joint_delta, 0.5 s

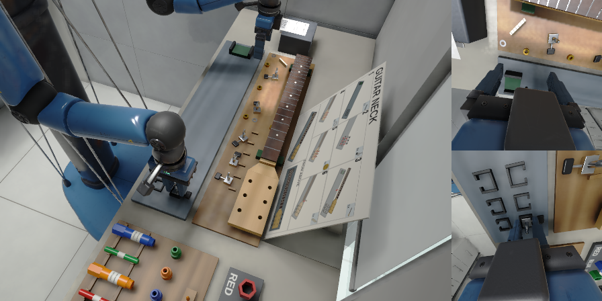R joints 0 -3 107 0 -104 -90, 413 -215 42, 0 0 -100, 100 0 0, 24. L joints 18 10 99 0 -110 -18, 473 345 88, 0 0 -100, 0 -100 0, 94. Torso joints 725. Base. Camera 631 -537 742, -16 55 -82, 94 33 3

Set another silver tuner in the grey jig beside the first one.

R497511538500452503500 B500500500
